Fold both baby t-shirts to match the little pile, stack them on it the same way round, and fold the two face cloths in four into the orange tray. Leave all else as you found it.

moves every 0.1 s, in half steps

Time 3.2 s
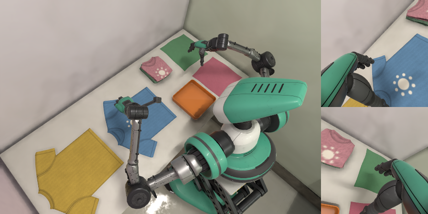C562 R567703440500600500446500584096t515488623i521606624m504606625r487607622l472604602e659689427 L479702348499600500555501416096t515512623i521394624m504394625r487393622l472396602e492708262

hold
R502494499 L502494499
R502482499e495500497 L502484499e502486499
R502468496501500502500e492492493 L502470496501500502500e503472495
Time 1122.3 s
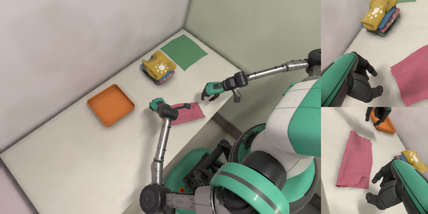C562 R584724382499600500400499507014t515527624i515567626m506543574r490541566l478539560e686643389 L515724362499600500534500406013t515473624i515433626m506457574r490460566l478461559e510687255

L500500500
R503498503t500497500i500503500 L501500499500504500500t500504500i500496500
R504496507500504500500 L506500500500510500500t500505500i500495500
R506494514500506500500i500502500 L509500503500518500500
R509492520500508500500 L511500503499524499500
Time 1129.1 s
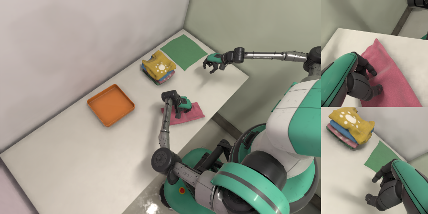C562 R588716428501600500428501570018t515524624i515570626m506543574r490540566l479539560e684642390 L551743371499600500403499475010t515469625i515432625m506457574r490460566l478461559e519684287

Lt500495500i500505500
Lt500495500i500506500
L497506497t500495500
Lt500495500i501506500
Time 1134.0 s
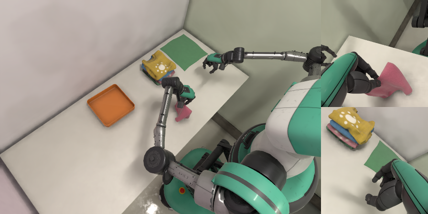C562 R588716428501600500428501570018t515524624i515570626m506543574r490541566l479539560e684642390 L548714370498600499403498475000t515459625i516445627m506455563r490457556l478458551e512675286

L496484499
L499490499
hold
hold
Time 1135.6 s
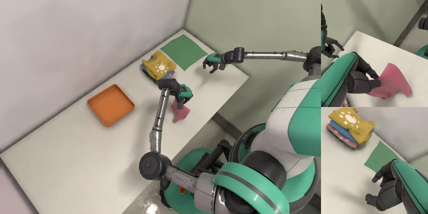C562 R588716428501600500428501570018t515524624i515570626m506543574r490540566l479539560e684641390 L543709367499600500408499460000t515459625i516445627m506455563r490457556l478458551e508674280

L473484485503472497500
L473486485501472496500
L473486485500470497500
L473488485500470497500
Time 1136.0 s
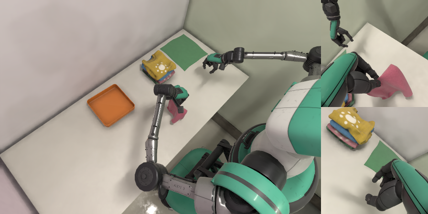C562 R588716428501600500428501570018t515524624i515570626m506543574r490541566l479539560e684641390 L538706364501600501418502442000t514459625i516445627m506455563r490457556l478458551e504675272

L471490484501472499500
L470492485501472499500
L473496485501472499500
L473498485501470499500
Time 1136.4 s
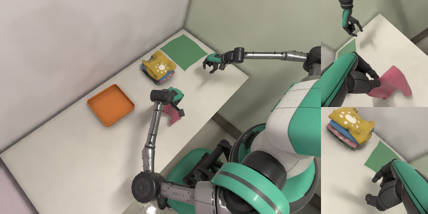C562 R588716428501600500428501570018t515524624i515570626m506543574r490540566l479539560e684641390 L532704361502600502432503427000t514458625i516445627m506455563r490457556l478458551e502675263

L471498486501470499500
L471498484501470499500
L471498486503472500500
L470498485503472500500
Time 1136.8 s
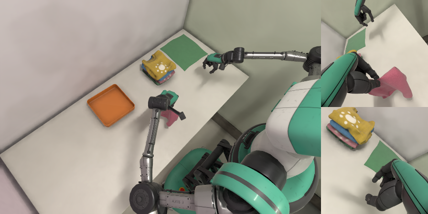C562 R588716428501600500428501570018t515524624i515570626m506543574r490541566l479539560e684641390 L526704358502600504449505414000t513458625i516445626m506455563r490457556l478458551e501675255

L471498486503472500500
L473498485501470499500
L473498485501470499500
L470498485501472499500
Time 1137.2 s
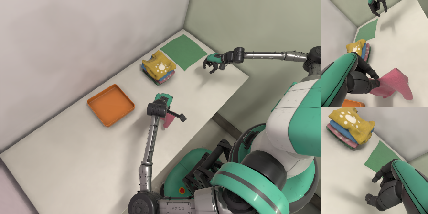C562 R588716428501600500428501570018t515524624i515570626m506543574r490541566l479539560e684641390 L520704355502600506468507406000t513458625i516445626m506455563r490457556l478458551e501674248

L470500485500472500500
L471500486501472501500
L471500486503470500500
L473500485503470500500
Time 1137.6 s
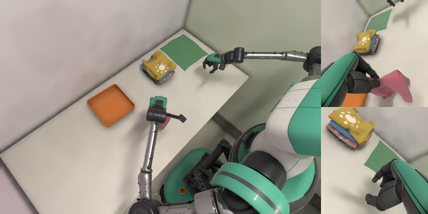C562 R588716428501600500428501570018t515524624i515570626m506543574r490541566l479539560e684641390 L514704352501600508487508401000t513458625i516445626m506455563r490457556l478458551e501673242

L471498486501470499500
L471498486500472500500
L473500488501472501500
L474502486501472501500
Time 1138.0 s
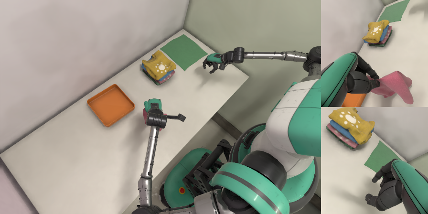C562 R588716428501600500428501570018t515524624i515570626m506543574r490541566l479539560e684641390 L508704349499600509508509401000t512458625i517445626m506455563r490457556l478458551e502673238

L471500486501470501500e500494483
L471500486501470501500e498494484
L473500488501470501500
L473502488501472501500
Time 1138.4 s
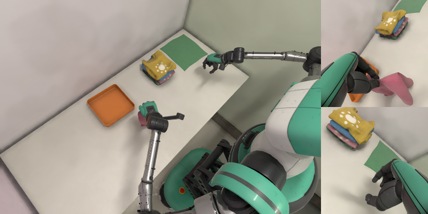C562 R588716428501600500428501570018t515524624i515570626m506543574r490540566l479539560e684642390 L503704346497599510529510405000t512458625i517445626m506455563r490457556l478458551e502672234

L473500488501472501500
L471502486501470501500
L473500488501470501500
L473502488501472501500
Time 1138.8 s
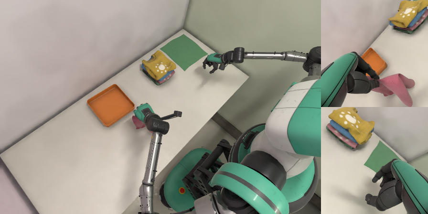C562 R588716428501600500428501570018t515524624i515570626m506543574r490540566l479539560e684642390 L497704343494599510548512413000t511458625i517446626m506455563r490457556l478458551e502672233

L476502491501474501500
L476502491501476501500
L483500492501480501500
L487500493501486501500
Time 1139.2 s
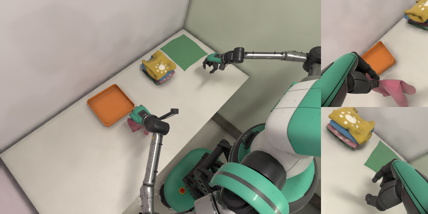C562 R588716428501600500428501570018t515524624i515570626m506543574r490540566l479539560e684642390 L492704341492599511562513422000t510458625i517447626m506455563r490457556l478458551e503673233

L494500497500492500500
hold
hold
L500500500
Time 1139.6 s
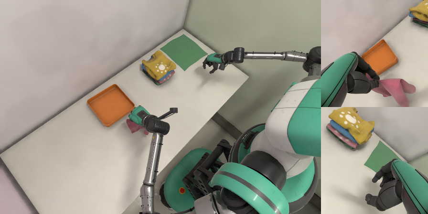C562 R588716428501600500428501570018t515524624i515570626m506543574r490540566l479539560e684642390 L491705341492599510564513425000t510458625i517447626m506455563r490457556l478458551e503674233

hold
hold
B506501500
B515503501
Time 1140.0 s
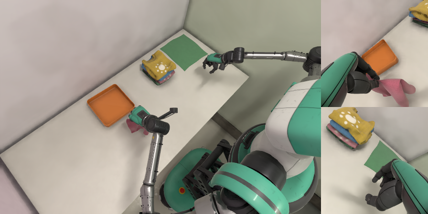C562 R587716429501600500428500570018t515524624i515570626m506543574r490540566l479539560e684642391 L491704341491599511564514425000t510458625i517447626m506455563r490457556l478458551e503674233

B525506501
B531507501
B533507501
B530507501
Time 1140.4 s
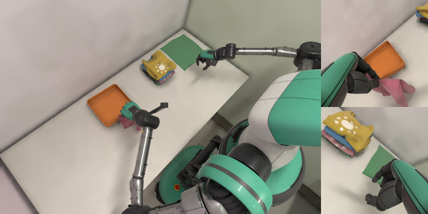C562 R576716435501600500428501569018t515524624i515570626m506543574r490540566l479539560e673642397 L480705347492599510565513425000t510458625i517447626m506455563r490457556l478458551e493674239

B524506501
B514503500
hold
hold
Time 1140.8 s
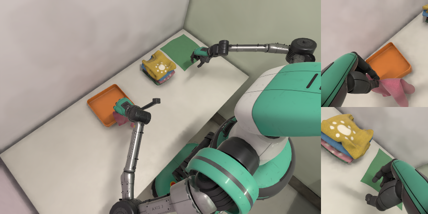C562 R570716439501600500428501569018t515524624i515570626m506543574r490540566l479539560e668642401 L474705351492599510565513425000t510458625i517447626m506455563r490457556l478458551e487674243

hold
hold
hold
hold
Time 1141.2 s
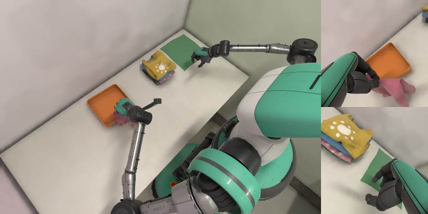C562 R571716439501600500428501569018t515524624i515570626m506543574r490540566l479539560e668642401 L475705351491599510565513425000t510458625i517447626m506455563r490457556l478458551e487674243

hold
hold
hold
hold
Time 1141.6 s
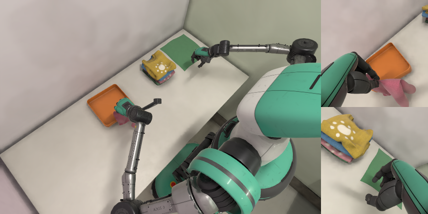C562 R571716438501600500428501569018t515524624i515570626m506543574r490540566l479539560e668642401 L475704351491599510565513425000t510458625i517447626m506455563r490457556l478458551e487674243

hold
hold
hold
hold
